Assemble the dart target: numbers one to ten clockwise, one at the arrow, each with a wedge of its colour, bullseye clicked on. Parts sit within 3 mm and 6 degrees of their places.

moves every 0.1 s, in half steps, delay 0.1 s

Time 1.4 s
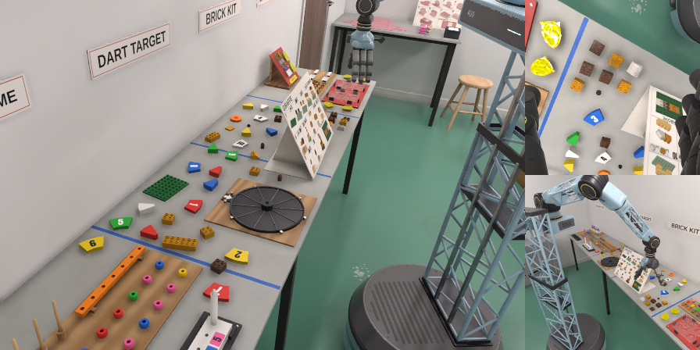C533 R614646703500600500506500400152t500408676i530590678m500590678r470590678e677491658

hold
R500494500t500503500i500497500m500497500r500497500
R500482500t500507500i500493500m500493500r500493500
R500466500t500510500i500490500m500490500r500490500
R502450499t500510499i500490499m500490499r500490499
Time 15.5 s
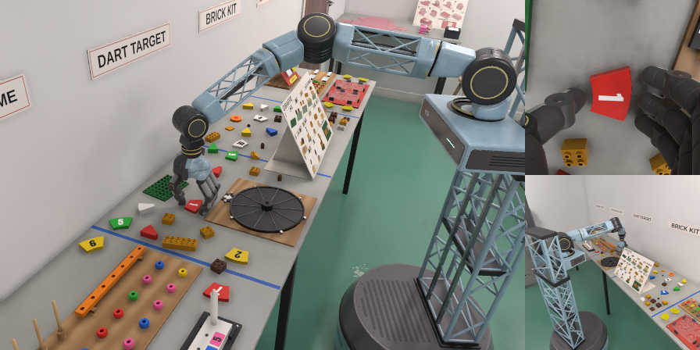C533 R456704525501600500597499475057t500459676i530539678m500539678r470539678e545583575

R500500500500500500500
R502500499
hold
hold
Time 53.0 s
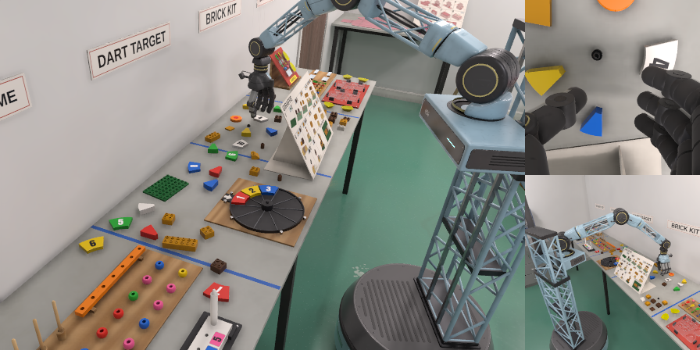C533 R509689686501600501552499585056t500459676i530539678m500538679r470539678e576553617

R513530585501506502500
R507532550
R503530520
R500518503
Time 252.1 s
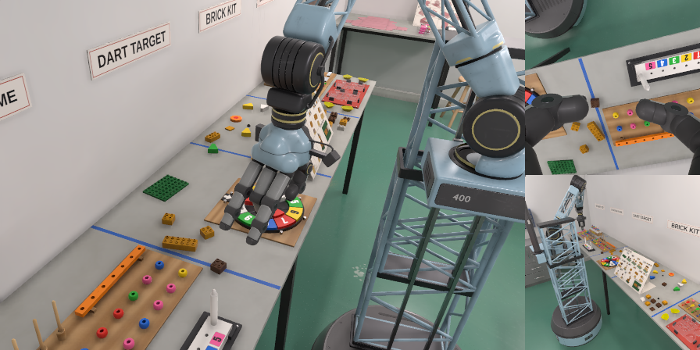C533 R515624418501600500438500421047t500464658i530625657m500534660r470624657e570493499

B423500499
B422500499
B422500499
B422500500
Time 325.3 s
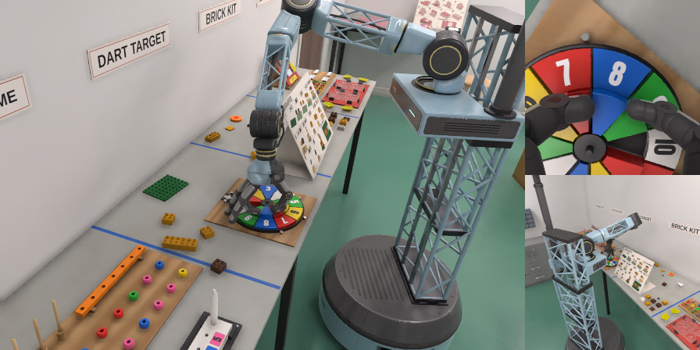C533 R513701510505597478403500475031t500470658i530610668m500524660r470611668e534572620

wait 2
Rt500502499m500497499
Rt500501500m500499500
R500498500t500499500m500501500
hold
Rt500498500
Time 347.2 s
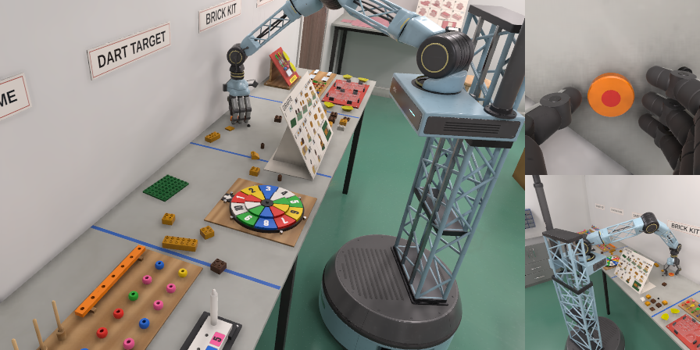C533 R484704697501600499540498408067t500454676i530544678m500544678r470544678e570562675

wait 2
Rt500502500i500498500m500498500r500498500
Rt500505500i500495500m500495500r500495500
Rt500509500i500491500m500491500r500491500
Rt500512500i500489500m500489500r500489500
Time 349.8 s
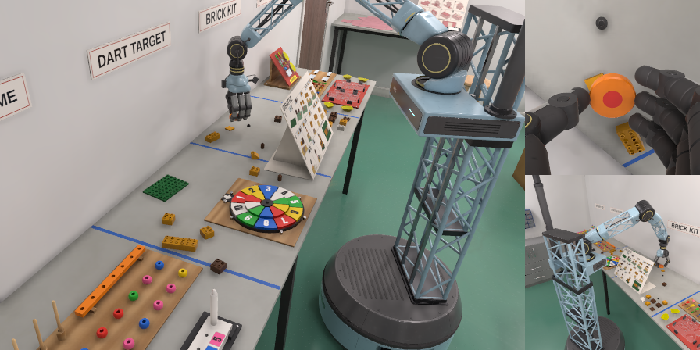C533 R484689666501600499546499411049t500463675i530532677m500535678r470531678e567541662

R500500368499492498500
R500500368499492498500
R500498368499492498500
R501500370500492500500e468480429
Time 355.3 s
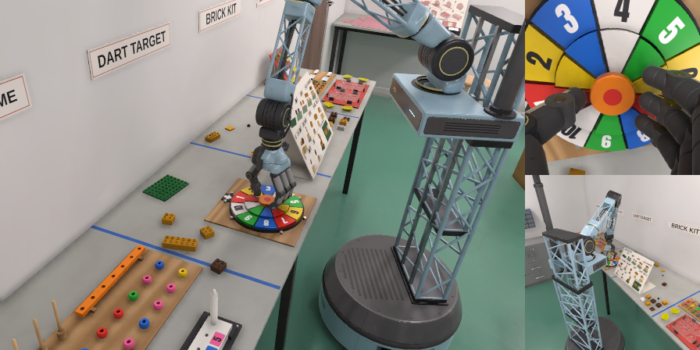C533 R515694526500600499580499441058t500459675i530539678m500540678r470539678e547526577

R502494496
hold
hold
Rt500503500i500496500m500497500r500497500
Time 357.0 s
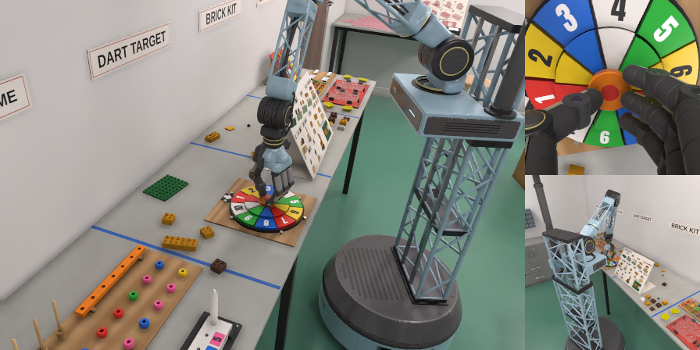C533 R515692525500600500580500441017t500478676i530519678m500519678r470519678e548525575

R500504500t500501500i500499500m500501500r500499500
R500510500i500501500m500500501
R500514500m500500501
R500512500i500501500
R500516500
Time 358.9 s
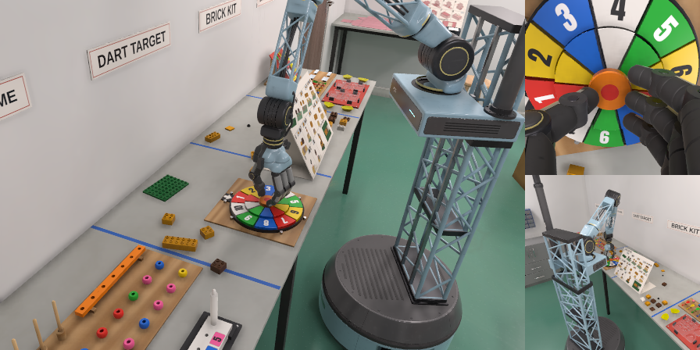C533 R515692525500600500580500441031t500471677i530526678m500526678r470526678e548525575

Rt500489500i500511500m500512500r500512500
Ri500508500r500508500
Rt500495500
hold
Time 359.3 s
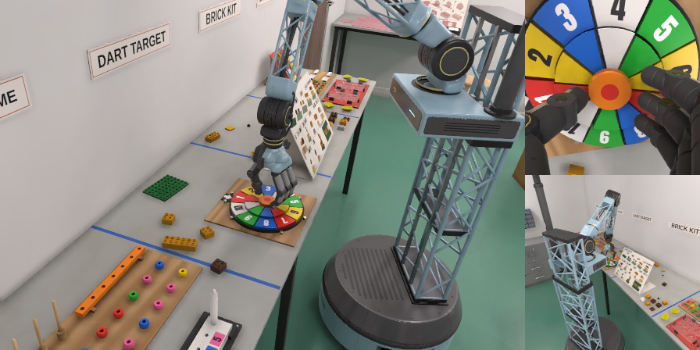C533 R515692525500600500580500441057t500460676i530539678m500540678r470539678e548525575

hold
R498508504
R495516506499500498500
R494518505
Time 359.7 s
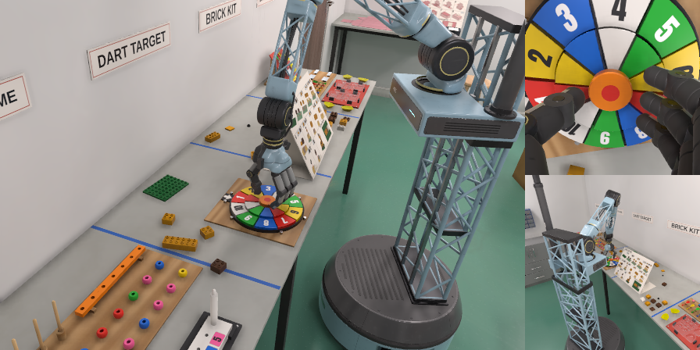C533 R515693526500600500580500441061t500457676i530541678m500541678r470541678e548525575

R497514502
R502508499
hold
hold
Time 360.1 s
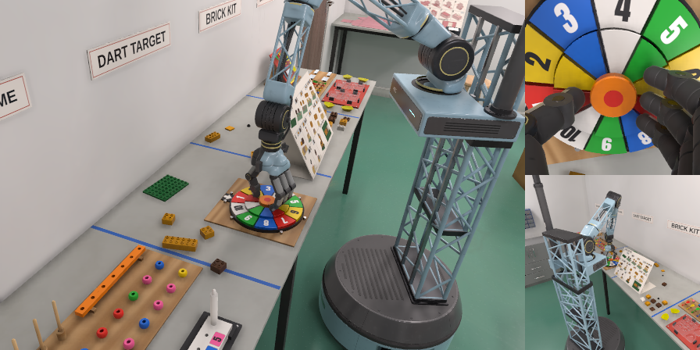C533 R514696526501600500580499441061t500457676i530541678m500541678r470541678e546528576

Rt500502500i500498500m500498500r500498500
Rt500505500i500495500m500495500r500495500
Rm500494500
Rt500505500i500495500m500494500r500495500
Rt500505500i500495500m500494500r500495500
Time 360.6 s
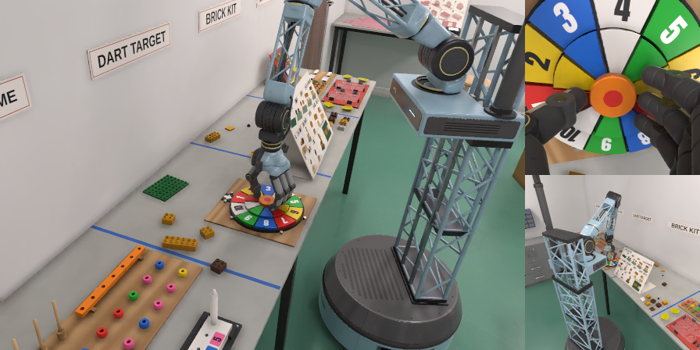C533 R514696526501600500580499441054t500460676i530537678m500538678r470537678e546528576

Rt500502500i500499500m500498500r500499500
Rt500503499m500498499
Ri500501500r500501500
Rt500505499i500498500m500495499r500498500
R500498500
R500494500
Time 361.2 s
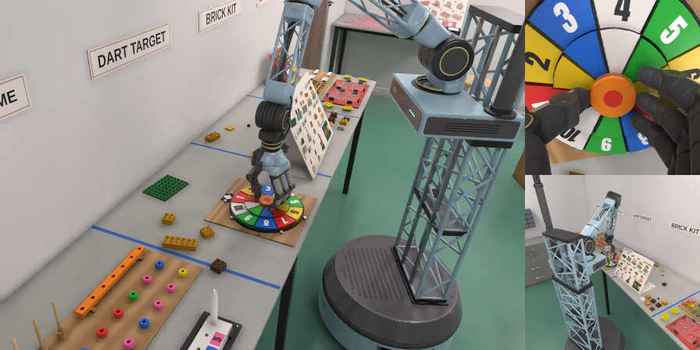C533 R514696526501600500580499441049t500464676i530535678m500536678r470534678e546528576

R500492500
R500492500i500499499m500495499
Rt500503499i500498499m500495499r500498499
Rt500503500i500498500r500498500
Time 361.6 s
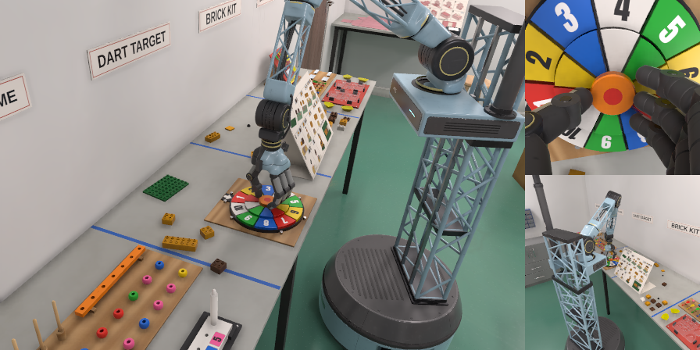C533 R514695526501600500580499441044t500466676i530533678m500533678r470532678e546527576

Rt500502500m500498500
Rt500501500
hold
Rm500499500
Rm500500499
Rt500499500i500501500m500501500r500501500
Ri500502500r500502500
Rt500498500m500501500
Rt500498500i500502500m500502500r500502500
Rt500494500i500505500m500505500r500505500
Rt500493500i500507500m500507500r500507500
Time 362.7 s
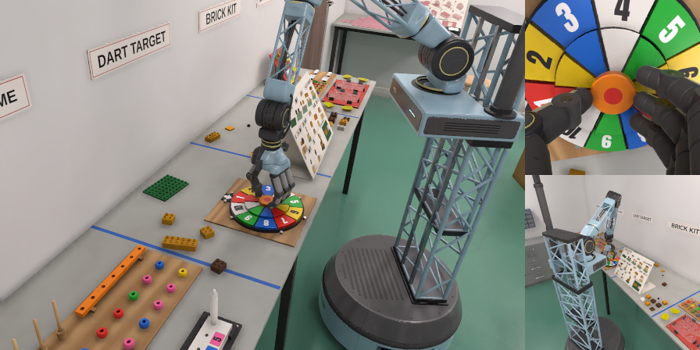C533 R514695526501600500580499441045t500466675i530533678m500534678r470533678e546527576

Rt500493500m500505500
hold
hold
hold
R500494500t500496500i500503500m500503500r500504500
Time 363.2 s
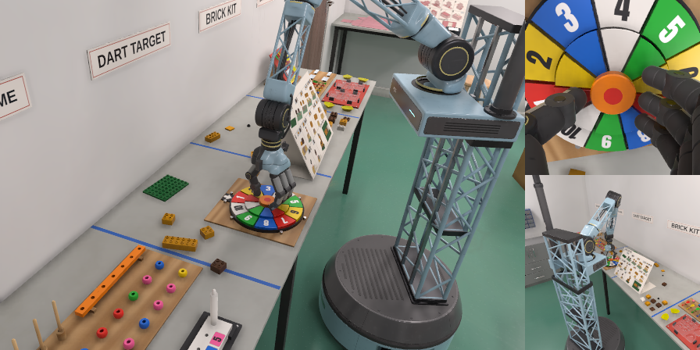C533 R514695526501600500580499441057t500459675i530539678m500539678r470539678e546527576

R501484502t500493500i500507500m500507500r500507500
R501466502t500490500i500510500m500510500r500510500
R500450503t500488500i500511500m500511500r500511500
R502436506t500489500i500511500m500510500r500511500
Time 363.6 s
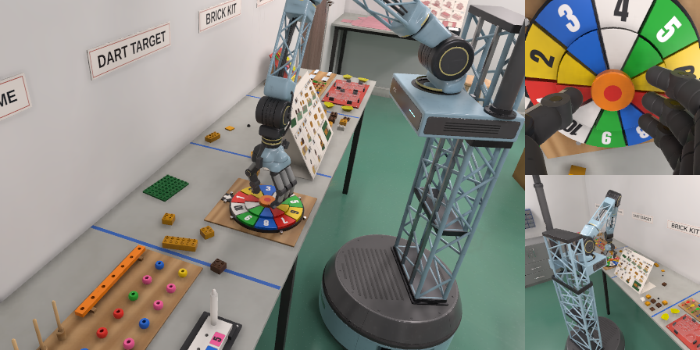C533 R515692526501600500580499441068t500454675i530545678m500545678r470545678e548525578

R509428513i500507500m500507500r500507500
R521426525
R527428537500500500500
R531436546
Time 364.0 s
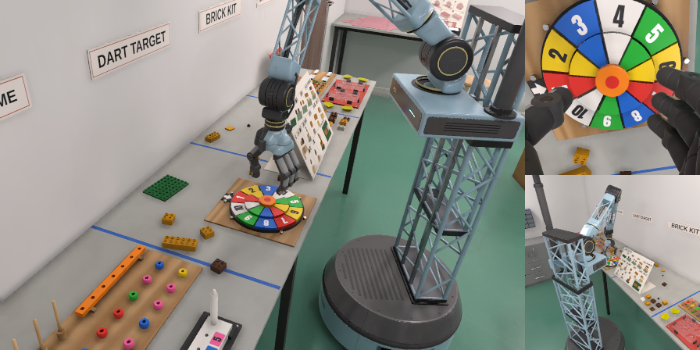C533 R516678528500600500580500440088t500444675i530555678m500555678r470555678e555515584

R534444550500500500500
R531458542
R524470532
R514482519
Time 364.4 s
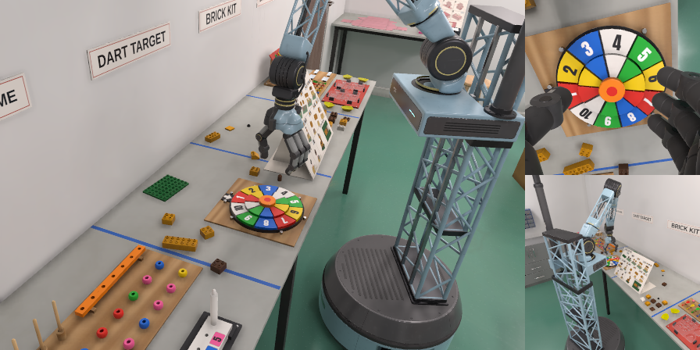C533 R523666537500600500580500441089t500443675i530555678m500555678r470555678e565504591

hold
hold
hold
hold
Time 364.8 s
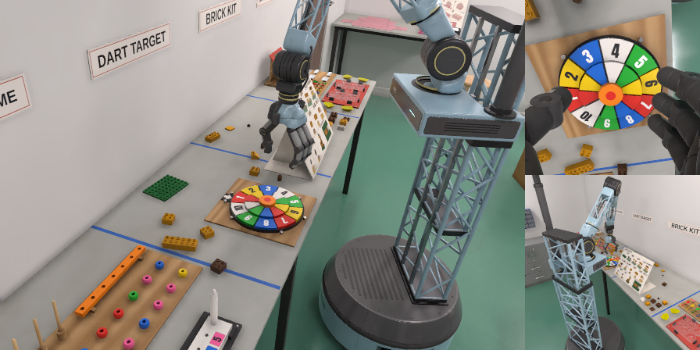C533 R525664540500600500580500441089t500443675i530555678m500555678r470555678e567501593

hold
hold
hold
hold
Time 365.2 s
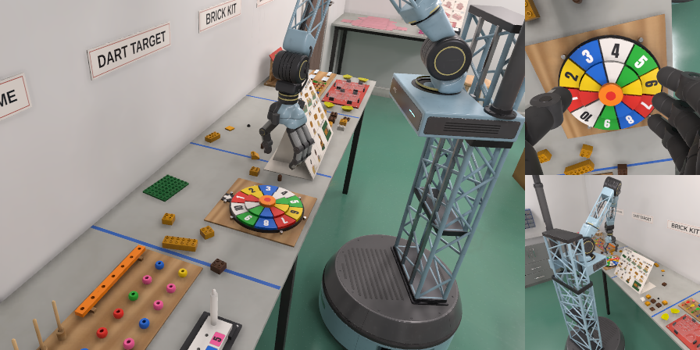C533 R525664540500600500580500441089t500443675i530555678m500555678r470555678e567501593

hold
hold
hold
hold
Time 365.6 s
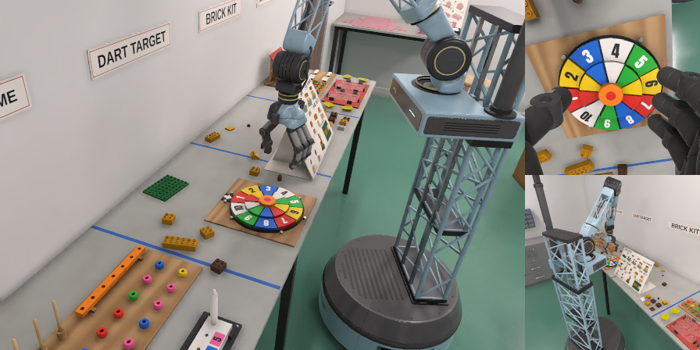C533 R525664540500600500580500441089t500443675i530555678m500555678r470555678e567501593

done
